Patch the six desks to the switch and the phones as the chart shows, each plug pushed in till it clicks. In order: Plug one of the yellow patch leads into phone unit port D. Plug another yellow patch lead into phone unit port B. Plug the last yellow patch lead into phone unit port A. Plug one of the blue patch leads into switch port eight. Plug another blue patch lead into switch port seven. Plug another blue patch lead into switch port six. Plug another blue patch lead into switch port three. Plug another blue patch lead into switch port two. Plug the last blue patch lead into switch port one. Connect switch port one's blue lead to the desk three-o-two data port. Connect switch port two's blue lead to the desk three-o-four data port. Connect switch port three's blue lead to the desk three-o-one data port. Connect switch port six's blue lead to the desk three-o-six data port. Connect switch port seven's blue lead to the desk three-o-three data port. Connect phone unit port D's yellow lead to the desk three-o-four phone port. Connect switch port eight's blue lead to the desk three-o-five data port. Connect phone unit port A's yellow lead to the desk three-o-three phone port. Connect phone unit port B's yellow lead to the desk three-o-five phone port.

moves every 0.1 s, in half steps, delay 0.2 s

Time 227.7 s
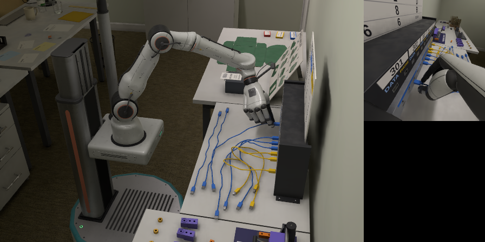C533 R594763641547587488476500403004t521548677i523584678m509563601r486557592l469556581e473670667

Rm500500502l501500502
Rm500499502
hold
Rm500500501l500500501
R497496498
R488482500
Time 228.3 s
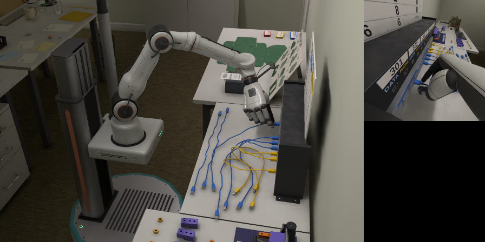C533 R594763641547587489476500403005t521548677i522586678m509562605r486557594l470556584e473670667

R476464504t500497500i499503500
R455448512500498500500t500491500i499508500
R436444519499494502500t500486500i499513500
R430456529497484505500t500488500i499512500
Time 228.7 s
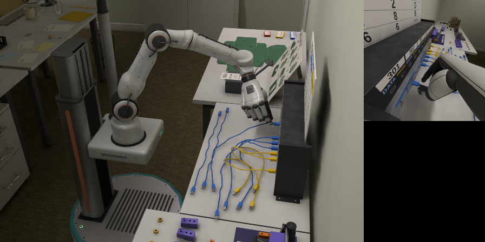C533 R591758642548587489477500403007t521546677i522587678m509562606r486557594l469556585e470668666

R433478538495472508500i500508500
R438492541494466510500i500503500
R443496542494466510500
R447498542494466513500
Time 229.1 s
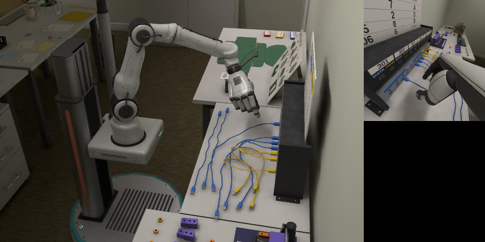C533 R577750650546589493492496400026t521533677i521600678m509562606r486557594l469556585e454661665

R452500543494464513500
R457500541495464511500
R460498541496466510500
R463498543495466508500
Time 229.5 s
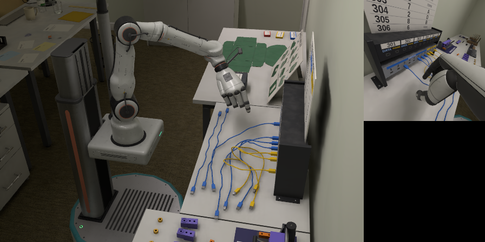C533 R565751660539592499519491402027t521533677i522600678m509562606r486557594l469556585e440658663

R468500543494464510500
R469502545495464511500
R471502546495466511500
R471500546495466511500
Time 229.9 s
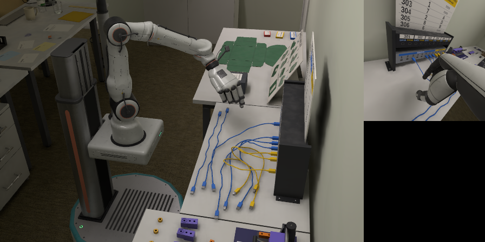C533 R558751669532595504545488411027t521533677i522600678m509562606r486557594l469556585e429657660

R471500546495464511500
R474500545496464510500
R474502545496466510500
R472504544495464511500
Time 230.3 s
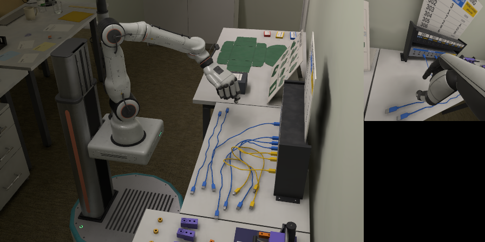C533 R551752680523597506567489427027t521533677i522600678m509562606r486557594l469556585e423657657

R474504545495464511500
R481514545496464510500
R492532542496466510500
R509560534496468510500
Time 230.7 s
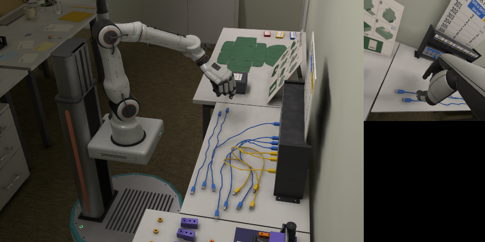C533 R545753690513599506585492448027t521533677i522600678m509562606r486557594l469556585e419657655

R521578527496470510500
R523572517498478506500
R519552507499486502500
R512528500500494500500
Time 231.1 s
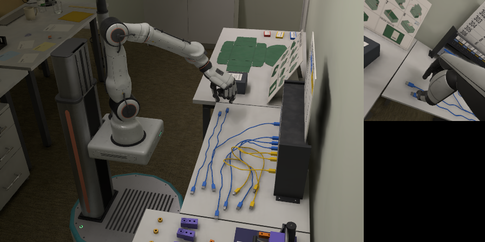C533 R547766698504600504595497470027t521533677i522600678m509562606r486557594l469556585e426657658

hold
hold
hold
hold
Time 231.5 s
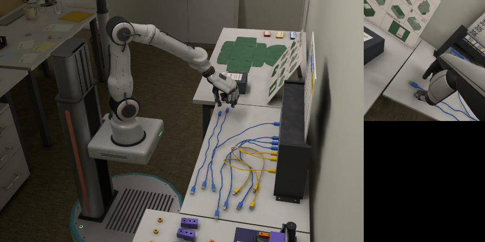C533 R549772698504600504597498474027t521533677i522600678m509562606r486557594l469556585e432657661

hold
hold
R501498498
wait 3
R500506500500498500500t501506500i500495500
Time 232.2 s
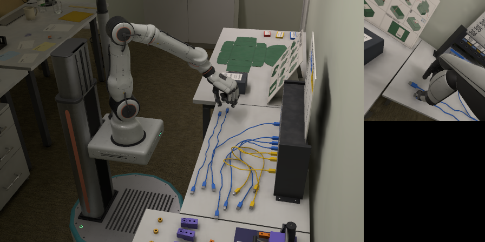C533 R549771698504600504596497474027t521533677i522600678m509562606r486557594l469556585e432657661

R502514504i500489500
R504518505t500506500i500490500
R504518505500498500500t500505500i500495500
R502516504t500504500i500498500
R501518503t500501500
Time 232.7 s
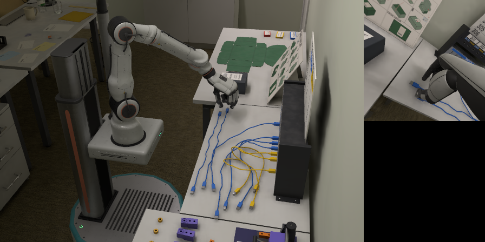C533 R550774699504600504597498475017t522538677i522591678m509562606r486557594l469556585e434657662

R499518502t500504499i500494499m500500499r500500499l501500499
R500516500t500502500i500499500m499500500r499500500l501500500
R500516500i500501500m499500500
R500516500r500500501
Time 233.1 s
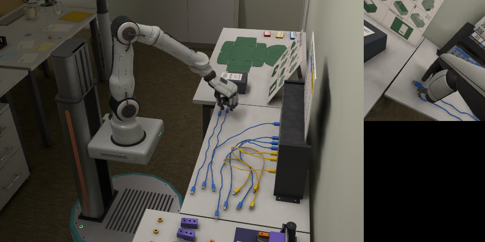C533 R550778700503600504597498475012t522542677i522588678m509562606r486557594l470556584e437658664

R498508499
Rm501500500
hold
hold
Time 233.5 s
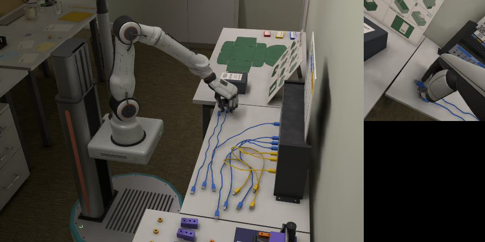C533 R550781700503600504597498475010t521544676i522588678m508562606r486557594l470556585e439658664

Rt500504500i500496500
hold
Rt500505500i500495500
Rt500506500i500495500
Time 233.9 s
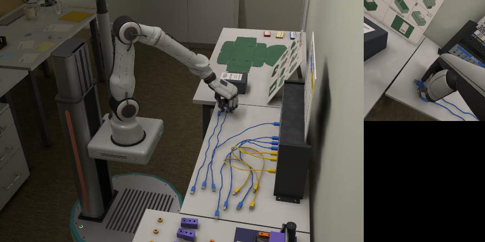C533 R550781700503600504597498475009t521545677i522587678m509562606r486557594l470556585e439658664

Ri500495500
Rt500507499i501495500
Rt500508499i501495500
Rt500506498i500497499
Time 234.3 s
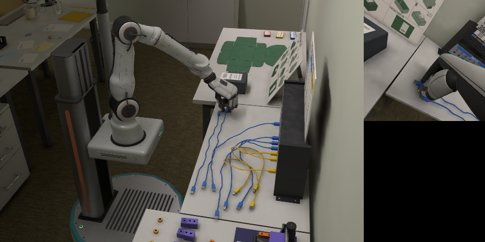C533 R550780701503600505597498475004t521547677i523581678m509562606r486557594l470556585e439658664

Rt501513496i502490496m500499497r500501497l500500498
Rt502520493i503483493m500499495r500500496l501500496
Rt502522493i503481493r500500496
Rm500500495r500500496l501501496
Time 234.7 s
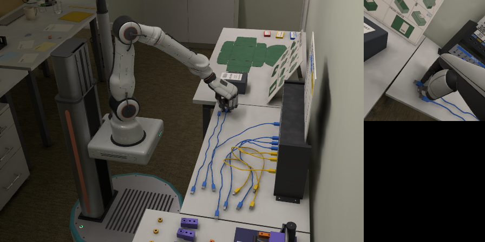C533 R550781700503600504597498475000t521549677i523579678m509562604r486557593l470556583e439658664

Rm500500495r500500496l501501496
Rr500500496
Rm500500496r500501496l500501497
R499500497m500500496r500501496l500501497
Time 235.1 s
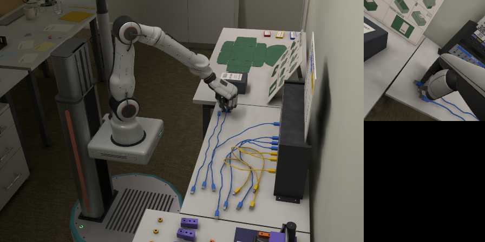C533 R550781700503600504597498475000t521550677i523579678m509562598r486557587l470557578e439658664

R499488497
R498472496501502498500m500500496r499501496l500501497
R496454495501508498500
R493454493501518498500m500501497r499502498
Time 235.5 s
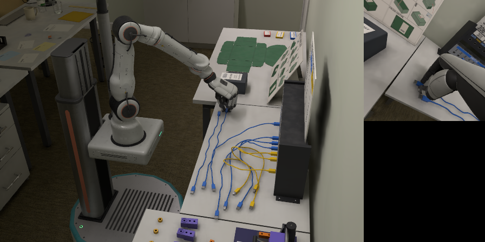C533 R550779700503600504597498475000t521550677i523579678m509562594r486558583l470558575e438658664

R488460490501528498500m500502498r500502499l500501499
R485470486501536498500
R485472483501538498500m500501499r500502499
R486474481501538498500
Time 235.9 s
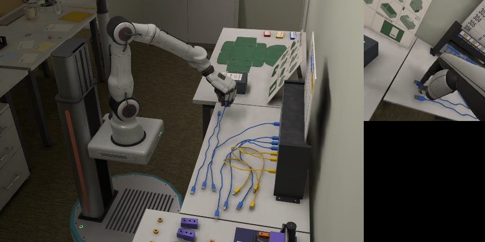C533 R548770699506600505591497460000t521550677i523579678m510564590r486560580l469559573e433657662

R487476480501538498500
R490480475501538498500
R492484471501538498500
R492486469503538499500
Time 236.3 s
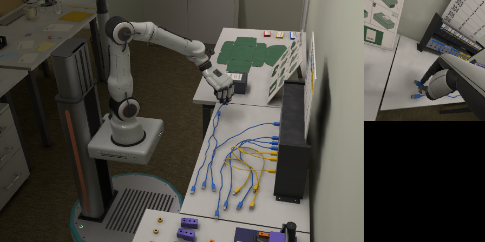C533 R546765695510599505576496435000t521550677i523579678m510564590r486561580l469560572e432657661

R494490465503538499500
R496492462501536498500
R494492461501538498500
R496492462501538498500
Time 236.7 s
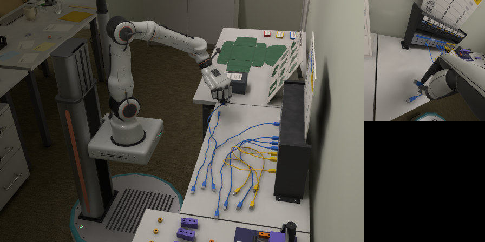C533 R545762688513599504555496416000t521550677i523579678m510564590r486561580l469560572e433657662

R497492460501538498500
R500494460500538500500
R505492458501538498500
R519496455501538498500
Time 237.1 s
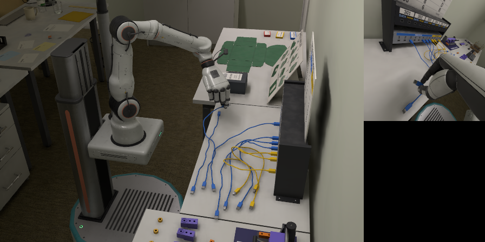C533 R544760679515599502529497404000t521550677i523579678m510564590r486561580l469560572e436657663

R536498451501536498500
R559502448501534498500
R580504444501532498500
R591508446501528498500
